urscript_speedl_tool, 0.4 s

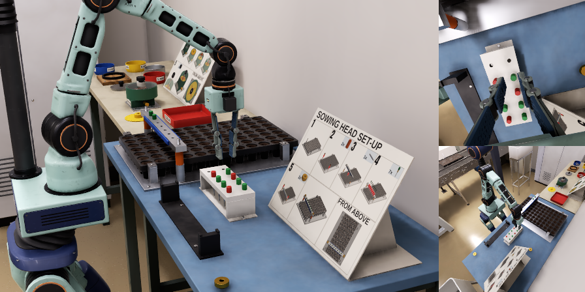R -4 641 1755, 0 100 0, 93 0 35, 27. Base. Camera 1656, -1 34 94, 100 4 0

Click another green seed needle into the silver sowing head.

speedl(in_tool([-0.022, 0.003, 0.020, 0.00, 0.00, 0.00]), a=5)
rq_move(205)
set_base([0.000, 0.000, 0.000])
